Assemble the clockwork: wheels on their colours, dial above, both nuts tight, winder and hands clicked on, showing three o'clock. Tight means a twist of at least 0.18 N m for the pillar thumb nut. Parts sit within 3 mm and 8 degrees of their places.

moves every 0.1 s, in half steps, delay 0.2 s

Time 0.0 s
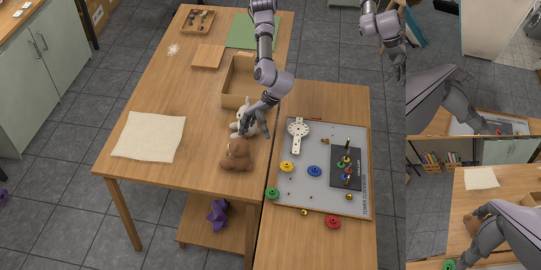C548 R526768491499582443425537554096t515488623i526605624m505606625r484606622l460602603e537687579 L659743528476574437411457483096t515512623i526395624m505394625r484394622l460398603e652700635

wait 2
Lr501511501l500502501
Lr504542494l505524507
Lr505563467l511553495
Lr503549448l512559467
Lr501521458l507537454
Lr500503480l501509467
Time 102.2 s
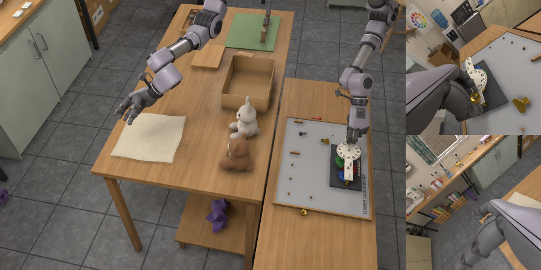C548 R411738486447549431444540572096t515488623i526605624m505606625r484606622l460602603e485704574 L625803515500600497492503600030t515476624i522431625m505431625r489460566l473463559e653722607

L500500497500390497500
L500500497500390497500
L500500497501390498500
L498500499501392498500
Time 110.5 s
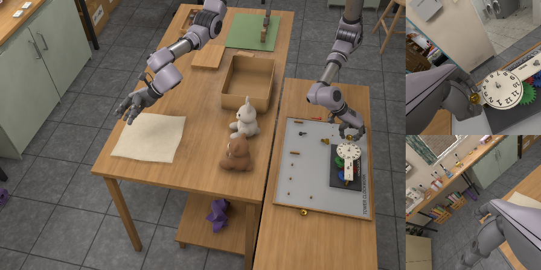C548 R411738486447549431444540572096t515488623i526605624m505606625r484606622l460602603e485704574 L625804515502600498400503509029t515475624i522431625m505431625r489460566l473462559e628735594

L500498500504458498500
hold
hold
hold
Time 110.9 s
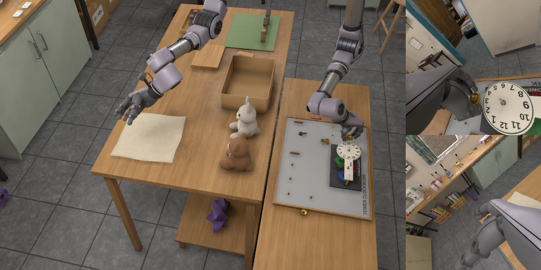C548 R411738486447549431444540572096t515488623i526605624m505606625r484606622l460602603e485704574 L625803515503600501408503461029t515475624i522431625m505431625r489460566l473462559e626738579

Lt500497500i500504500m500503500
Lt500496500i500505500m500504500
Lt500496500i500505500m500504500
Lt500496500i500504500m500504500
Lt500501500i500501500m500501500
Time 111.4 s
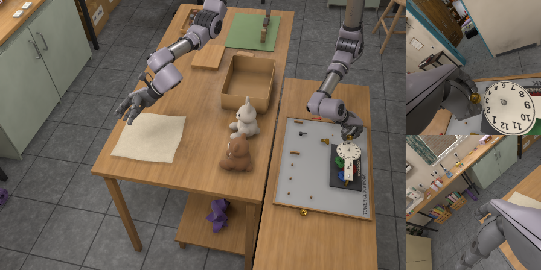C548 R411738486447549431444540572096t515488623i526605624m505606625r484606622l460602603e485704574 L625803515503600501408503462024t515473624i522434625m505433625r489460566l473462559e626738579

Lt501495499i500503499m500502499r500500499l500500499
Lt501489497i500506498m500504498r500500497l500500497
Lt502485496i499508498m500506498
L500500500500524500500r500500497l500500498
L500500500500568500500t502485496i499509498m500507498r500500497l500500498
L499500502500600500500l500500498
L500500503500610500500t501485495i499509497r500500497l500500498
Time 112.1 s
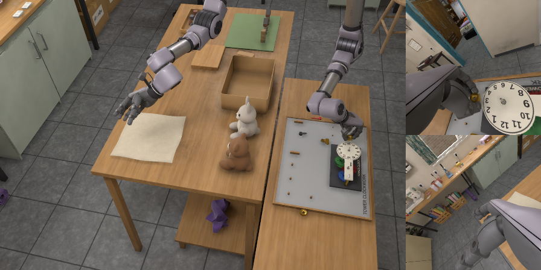C548 R411738486447549431444540572096t515488623i526605624m505606625r484606622l460602603e485704574 L625803515503600501405503468018t515470624i522437625m505436625r489460563l473462557e625737581

L502500501499612502500t501484495l500499498
L502500501499612502500r500499497l500499498
L502500501499612502500l500499498
L502500501499614502500
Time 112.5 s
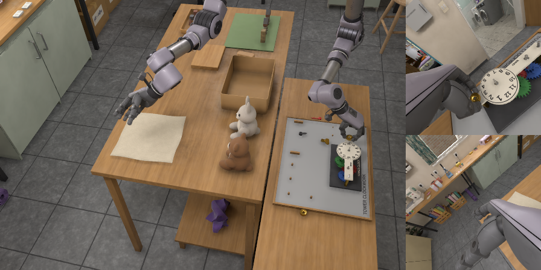C548 R411738486447549431444540572096t515488623i526605624m505606625r484606622l460602603e485704574 L625803515503600499410503544018t515470624i522437625m505437625r489460559l473462554e631733599

L502500501499614502500r500499499l500499498
L502500501499612502500
L502500501497604503500
L503500500499588504500
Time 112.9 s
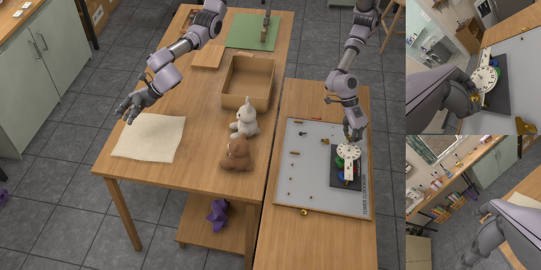C548 R411738486447549431444540572096t515488623i526605624m505606625r484606622l460602603e485704574 L625803515502600498482503598018t515470624i522437625m505437625r488458557l472461551e655721607

L503500500500582503500
L503500500502576501500
L504500498502576501500
L503500500500576500500
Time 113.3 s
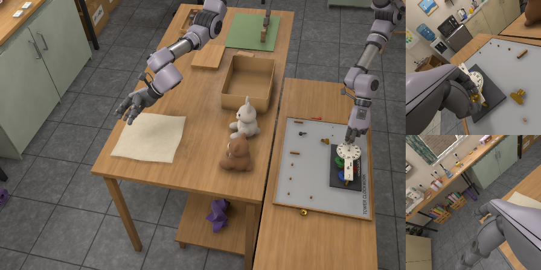C548 R411738486447549431444540572096t515488623i526605624m505606625r484606622l460602603e485704574 L625804515499600497539503592018t515470624i522437625m505437625r488458557l472460551e667715602

L501500498500576500500
L503500497503578500500
L503500497503580500500
L501500498503590500500t499485495r500499499l500499500
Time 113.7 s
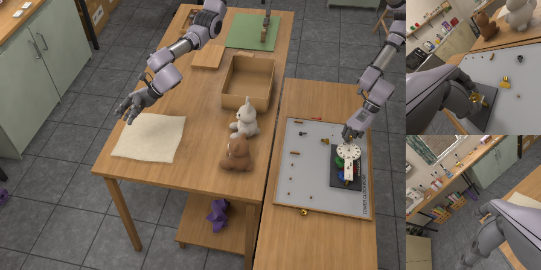C548 R411738486447549431444540572096t515488623i526605624m505606625r484606622l460602603e485704574 L625804515498600497582504557018t516470624i522437625m505437625r488458557l472460551e679708586

L501498498503604503500
L500498497503612503500
L500498497503614500500
L500500497503612500500
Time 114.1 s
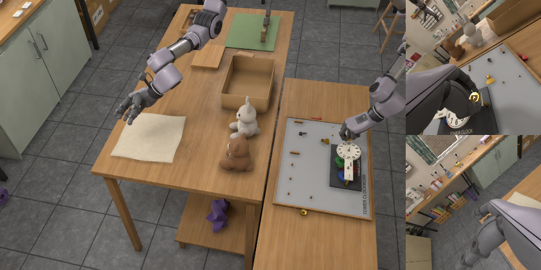C548 R411738486447549431444540572096t515488623i526605624m505606625r484606622l460602603e485704574 L626804515497600499600503494018t515469624i522437625m505437625r488457556l472460551e682706567

L498500496503612500500
L498498496501614498500
L497498497503610497500
L497498497503576497500
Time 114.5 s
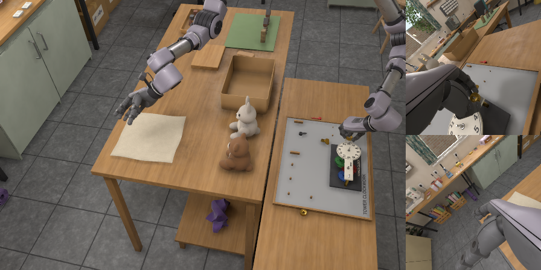C548 R411738486447549431444540572096t515488623i526605624m505606625r484606622l460602603e485704574 L626804515497600502563504422018t514469624i522437625m505436625r488457556l472459551e666720559

hold
L498498499500506497500
hold
hold
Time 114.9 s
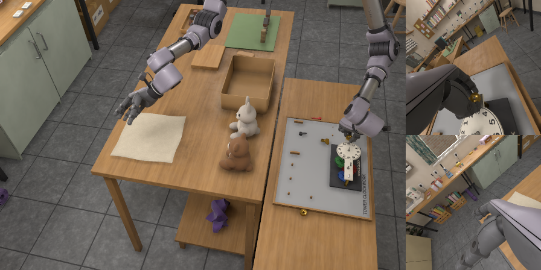C548 R411738486447549431444540572096t515488623i526605624m505606625r484606622l460602603e485704574 L626804515498600504514504401018t514469624i522437625m505436625r488457556l472459551e651729558

L498498499500496500500t501487497i499508498
L498500499500492500500t501495499i500503499m500503499
L500500500500482500500t500501500i500500499m500499500
L500500500500468500500i500499500
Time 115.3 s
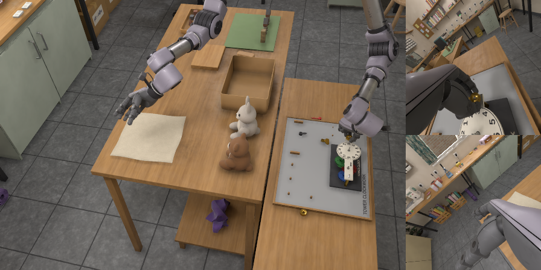C548 R411738486447549431444540572096t515488623i526605624m505606625r484606622l460602603e485704574 L626803515499600504514504401018t514470624i522436625m505436625r488457556l472459551e651729558

L500500500500438500500m500499500
L500500500500408500500t500501500i500499500
L503498503500396500500t500502500i500499500m500498500
L502498504502392501500t500504500i500497500m500496500
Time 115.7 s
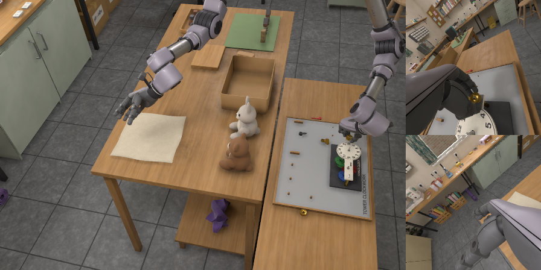C548 R411738486447549431444540572096t515488623i526605624m505606625r484606622l460602603e485704574 L625804515499600503548503412022t514472624i522434626m505435625r488457556l472459551e663722558

L500500503500390503500t500502500i500497500m500497500
L502500501499392502500t501501500m500498500r500501503l500501503
L500500503499392502500t501501500r500501505l500501504
L500502503499396502500r500501505l500501504
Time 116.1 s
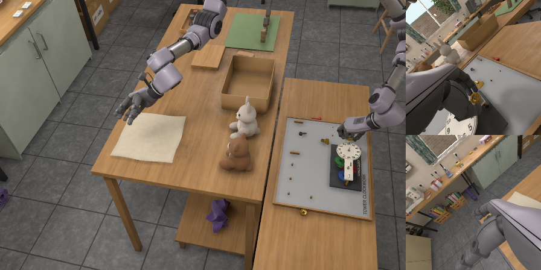C548 R411738486447549431444540572096t515488623i526605624m505606625r484606622l460602603e485704574 L626803515497600502596503473028t514474624i522431626m505431625r488457556l472459551e680708565

L500500503497406500500r500501505l500501504
L499500502497416500500r500501505l500501504
L496500502497422500500r500501504l500501503
L497500500497424500500r500501503l500501502
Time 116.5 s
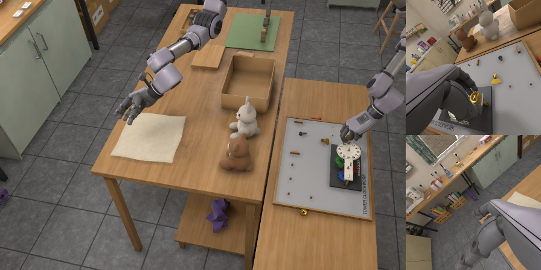C548 R411738486447549431444540572096t515488623i526605624m505606625r484606622l460602603e485704574 L626804515497600500593503538029t515475624i522431626m505431625r488458561l473461556e683705577

L497500503498426499500
L499500502498426499500
L497500500498422499500
L499502502498418499500
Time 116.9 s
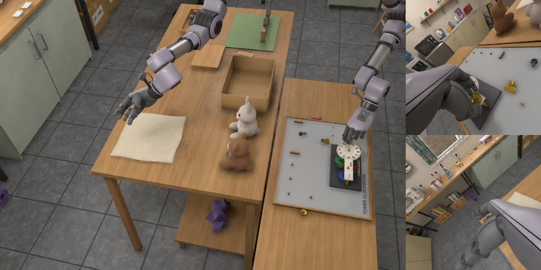C548 R411738486447549431444540572096t515488623i526605624m505606625r484606622l460602603e485704574 L625803515498600498558503581029t515475624i522431626m505431625r489460566l473462559e673712596

L497502500498412499500
L498500499498402499500
L498500499500394497500
L498500499500394497500
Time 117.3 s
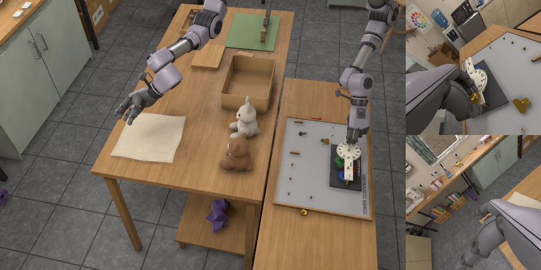C548 R411738486447549431444540572096t515488623i526605624m505606625r484606622l460602603e485704574 L625803515499600497492503600029t515475624i522431626m505431625r489460566l473462559e654722607

L500500497500394497500
L500500497501392496500
L498500499503390497500
L498500499501390498500
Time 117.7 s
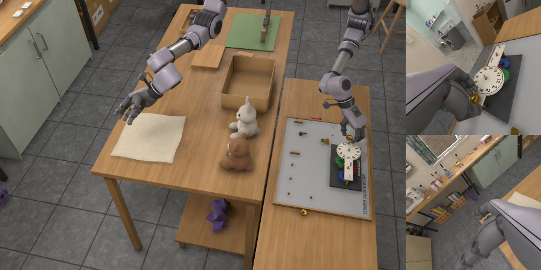C548 R411738486447549431444540572096t515488623i526605624m505606625r484606622l460602603e485704574 L625803515501600497430503572029t515475624i522431626m505431625r489460566l473462559e639729605

L501500498501390498500
L501500498504392498500
L501498498504416498500
L500498500504458498500
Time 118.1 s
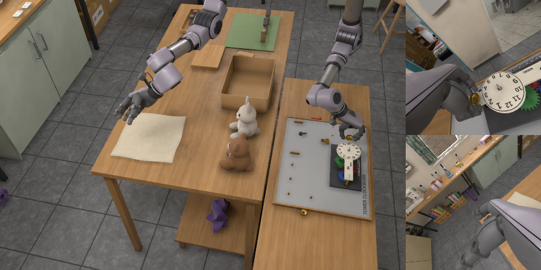C548 R411738486447549431444540572096t515488623i526605624m505606625r484606622l460602603e485704574 L625804515502600498400502499029t515475624i522431626m505431625r489460566l473462559e627736589

hold
L500500503
hold
Lt500498501i500504500m500504500
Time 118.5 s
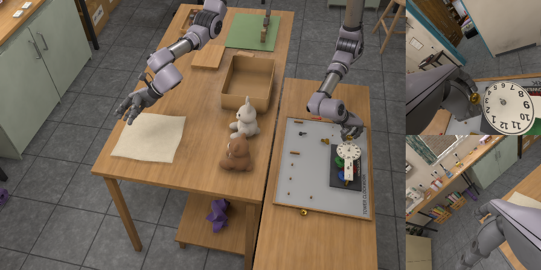C548 R411738486447549431444540572096t515488623i526605624m505606625r484606622l460602603e485704574 L625803515503600501408503462029t515475624i522431626m505431625r489460566l473462559e625738579

Lt500496501i499506500m500505500
Lt500496500m500505500
Lt500497500i500502500m500502500
Lt501495499i500503499m500502499r500500499
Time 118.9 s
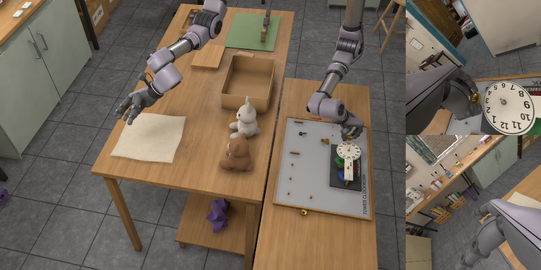C548 R411738486447549431444540572096t515488623i526605624m505606625r484606622l460602603e485704574 L625803515503600502408504462025t515474625i522434626m505434625r489460566l473462559e625738579

Lt501488497i500506498m500505498r500500497l500500498
Lt502483494i499508497m500508496
Lr500500497l500500497
L500500500500524500500t501484495i499509497m500509496r500500497
L500500500500568500500t500490497i499507498m500506498r500500497l500500498
L500500503499600502500r500500497l500500498
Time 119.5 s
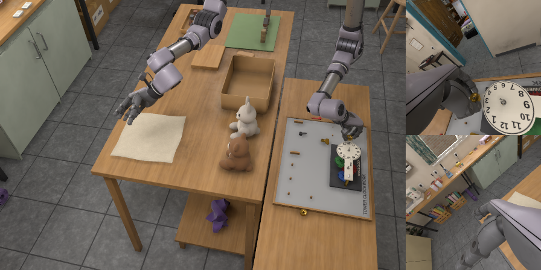C548 R411738486447549431444540572096t515488623i526605624m505606625r484606622l460602603e485704574 L625803514503600502407504464018t515469624i522436625m505436625r489460563l473462556e626738579

L500498503499612502500t501489497m500507498r500499497l500500498
L500498503500614500500t501486497l500499498
L502498501498610499500t501484495i499508498m500508497r500499498l500499498
L503498503497612500500t501483495r500499498l500499498
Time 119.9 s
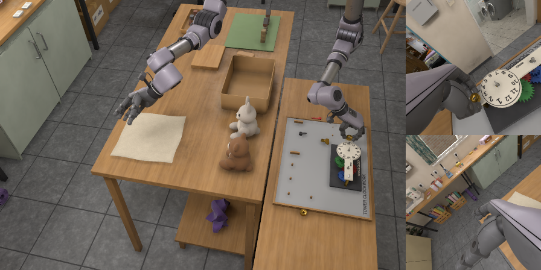C548 R411738486447549431444540572096t515488623i526605624m505606625r484606622l460602603e485704574 L625803515503600500410503544019t515471624i522437625m505437625r488459558l473462554e631733599

L503498503499612502500
L503500503499614502500t500483495r500499499l500499499
L504500501500612503500
L504498501500604503500
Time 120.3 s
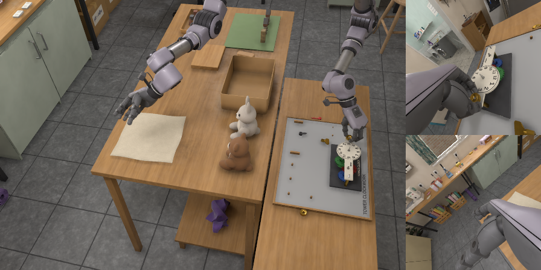C548 R411738486447549431444540572096t515488623i526605624m505606625r484606622l460602603e485704574 L625804515502600497472503596018t516470624i522437625m505437625r488458556l472461552e649724608

L503498500500590503500
L503498500500580503500
L504498498500578503500
L504500498499574502500
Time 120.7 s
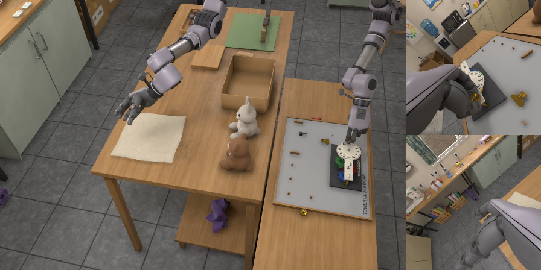C548 R411738486447549431444540572096t515488623i526605624m505606625r484606622l460602603e485704574 L625803515499600498540503592018t515470624i522437625m505437625r488457556l472460551e667715601

L504500498500576500500
L501500498502576501500
L503500497502578501500
L503498497503580500500
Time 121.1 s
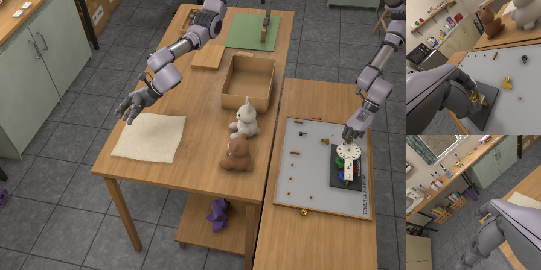C548 R411738486447549431444540572096t515488623i526605624m505606625r484606622l460602603e485704574 L625804515498600498582503557018t515470624i522436625m505437625r488457556l472460551e680708586

L501498498503592500500
L501498498502604501500
L501498498503612503500
L500498497504612501500
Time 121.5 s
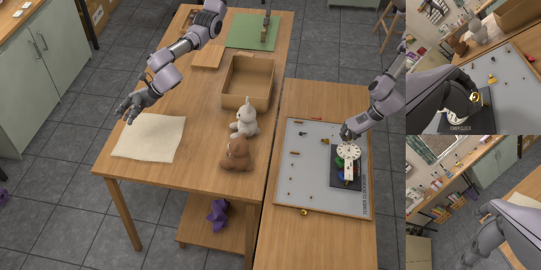C548 R411738486447549431444540572096t515488623i526605624m505606625r484606622l460602603e485704574 L626804515497600499600503503018t515469624i522436625m505437625r488457556l472460551e683705571

L500498497503612500500
L500498497503614500500
L500498497501612498500
L498498499501608498500
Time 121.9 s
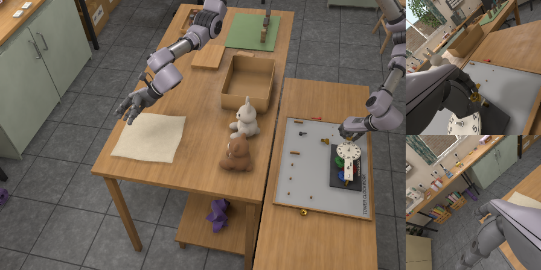C548 R411738486447549431444540572096t515488623i526605624m505606625r484606622l460602603e485704574 L626804515497600502570503429018t515469624i522436625m505437625r488457556l472460551e671716560

L498498499503574497500
L498498499503532497500
L500498500501508498500
hold
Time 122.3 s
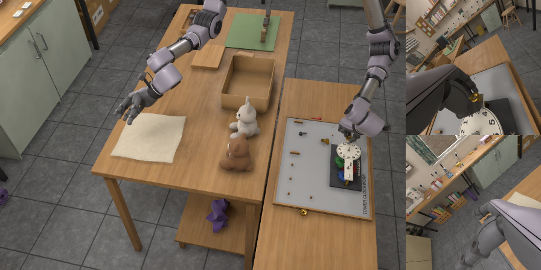C548 R411738486447549431444540572096t515488623i526605624m505606625r484606622l460602603e485704574 L626804515499600504514504401018t515469624i522436625m505437625r488457556l472460551e652728558

hold
L500498500500496500500t500487496m500506498
L500498500500492500500t500495499i500504499m500503499
L500498500500482500500t500501500i500499500m500500499
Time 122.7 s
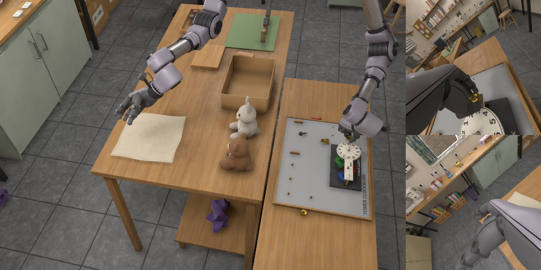C548 R411738486447549431444540572096t515488623i526605624m505606625r484606622l460602603e485704574 L626803515499600504513504401018t515469624i522436625m505437625r488457556l472460551e650729558

L501498498500468500500m500499500
L503500500500436500500i500499500
L502500501500406500500t501500500i500499500m500499500
L503498503500394500500t500502500i500498500m500498500
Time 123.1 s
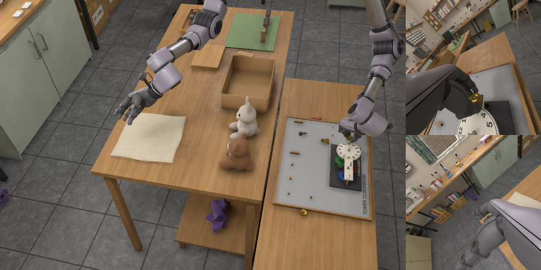C548 R411738486447549431444540572096t515488623i526605624m505606625r484606622l460602603e485704574 L625803515499600503533504406022t514471624i522434626m505435625r488457556l472460551e654727558

L500498503500388500500t500504500i500496500m500496500
L499500502499388502500t500503500i500497500
L500500503499388502500r500501502l500501502
L502500501499394502500r500501505l500501504
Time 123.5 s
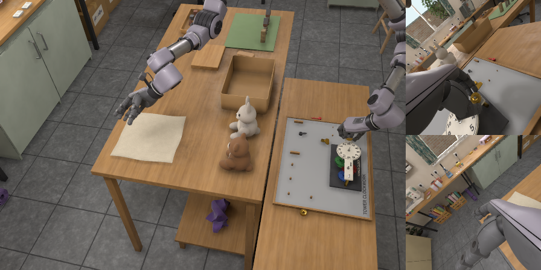C548 R411738486447549431444540572096t515488623i526605624m505606625r484606622l460602603e485704574 L626803515498600502590503456027t514474624i522431626m505432625r488457556l472460551e673714561

L500500503499396502500t500501500r500502506l500501505
L499500502499408502500r500502506l500501505
L497500503499418502500r500501505l500501504
L497500500497424500500
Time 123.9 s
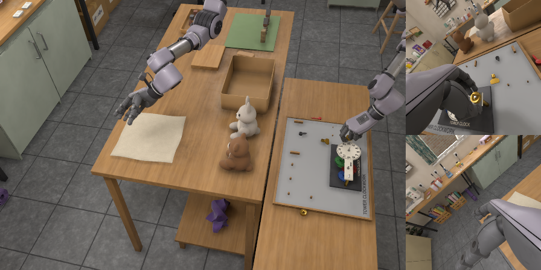C548 R411738486447549431444540572096t515488623i526605624m505606625r484606622l460602603e485704574 L626803515497600500592502540030t514475624i523430626m505431625r489460563l473462557e683705577

L497500500497424500500
L497500503497424500500l500500501
L497500503497426497500
L496500502497422497500
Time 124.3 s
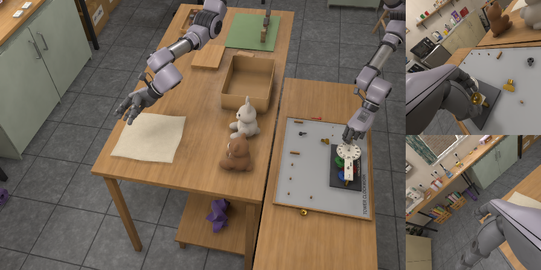C548 R411738486447549431444540572096t515488623i526605624m505606625r484606622l460602603e485704574 L626803515497600499556503583030t514475624i523430626m505431625r489460566l473462559e672712596

L496500499498414499500
L498502499498406499500
L497500497498398499500
L498500499498414499500
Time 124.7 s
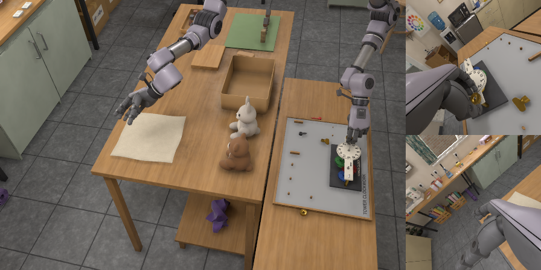C548 R411738486447549431444540572096t515488623i526605624m505606625r484606622l460602603e485704574 L625803515499600498506502600030t514475624i523430626m505431625r489460566l473462560e662718604

L498500499500454497500
L501500498500486497500
L502500501
hold
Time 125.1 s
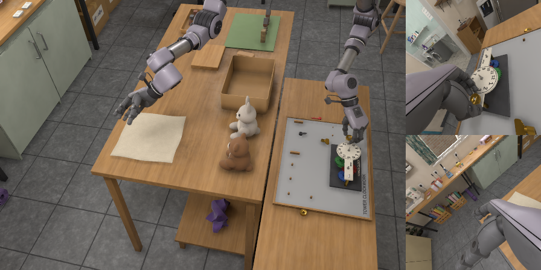C548 R411738486447549431444540572096t515488623i526605624m505606625r484606622l460602603e485704574 L625803515501600497459503591030t514475624i523430626m505431625r489460566l473462560e647725607

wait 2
Lt501497500i500504500m500503500
Lt501495500i499506500m500505500
Li499506500m500505500
Lt500496500i500505500m500505500
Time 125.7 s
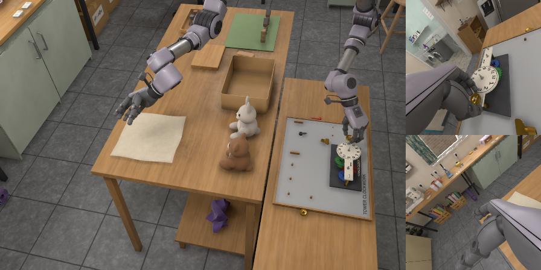C548 R411738486447549431444540572096t515488623i526605624m505606625r484606622l460602603e485704574 L625803515501600497458503591027t515474624i522432626m505432625r489460566l473462560e646725608

Lt500497499i500502499m500501499
Lt501490497i500505498m500503498r500500498l500500498
Lt501484495i499507497m500506497r500500497
Lt501484495i499508497r500500497l500500497
L501498498500518500500i499509498m500507498r500500497
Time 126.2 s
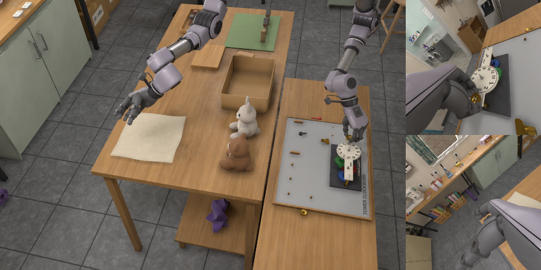C548 R411738486447549431444540572096t515488623i526605624m505606625r484606622l460602603e485704574 L625803515501600497458503591019t515470624i522436625m505436625r489460564l473462558e646725608

L503498500500558500500r500500497l500500498
L503500500500588500500r500500497l500500498
L503500500500596500500m500507497r500499497l500500498
L503500500500594500500
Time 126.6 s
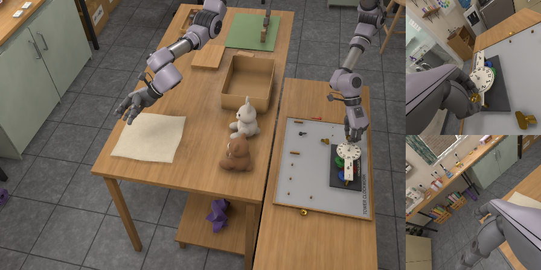C548 R411738486447549431444540572096t515488623i526605624m505606625r484606622l460602603e485704574 L625803515501600497485503599018t515470624i522437626m505437625r489460560l473462556e652723607

L503500500499584502500r500499498l500499498
L503500500499578502500
L504500498500576500500t501484495m500506498r500499498l500499498
L504500498503576500500
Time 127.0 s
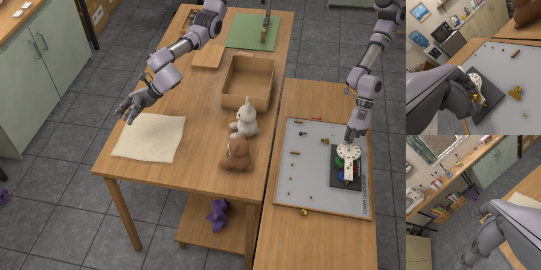C548 R411738486447549431444540572096t515488623i526605624m505606625r484606622l460602603e485704574 L625804515498600497549504587018t515470624i522437626m505437625r488459558l473462553e668715601

L503502500503574500500
L501500498502550501500t501485496i499509497r500499499l500499499
hold
hold
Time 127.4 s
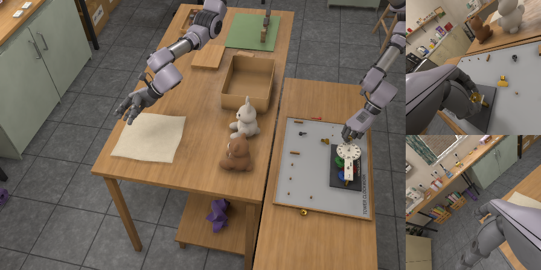C548 R411738486447549431444540572096t515488623i526605624m505606625r484606622l460602603e485704574 L625804515497600498587504549018t516470624i522437626m505437625r488458556l472461552e681707582

hold
Lt501477492i499513496m500510496r500500501
Lt503467486i499518493m500514493
L501500498500510500500t503467485m500515493
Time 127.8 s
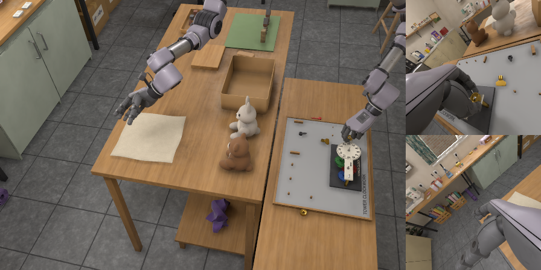C548 R411738486447549431444540572096t515488623i526605624m505606625r484606622l460602603e485704574 L625804515497600499588503548018t516470624i522437625m505437625r488457555l472460551e682706581

L500500500500528500500t503466485i498520492m500516493
L500500500500544500500
L501500498500548500500
L501500498500550500500
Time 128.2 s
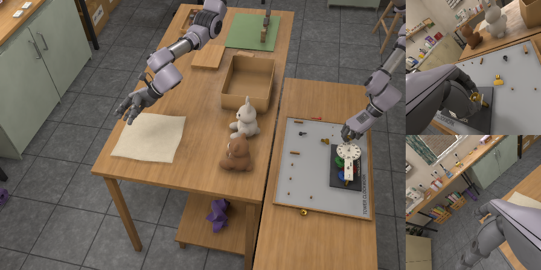C548 R411738486447549431444540572096t515488623i526605624m505606625r484606622l460602603e485704574 L626804515497600499595503532017t515469624i522437625m505438625r488457556l472460551e683705575

L501500498500550500500
L501500498500552500500
L501500498502550501500
L501500498502540501500
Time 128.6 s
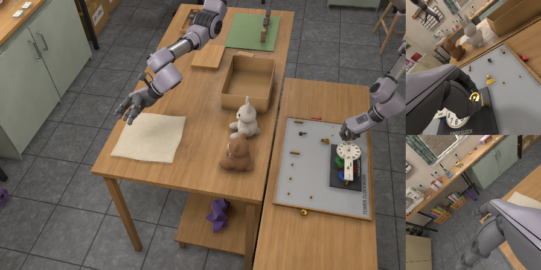C548 R411738486447549431444540572096t515488623i526605624m505606625r484606622l460602603e485704574 L626804515497600500600503500017t515469624i522437625m505438625r488457556l472460551e683705568

L500500500500522500500
L500500500
hold
hold
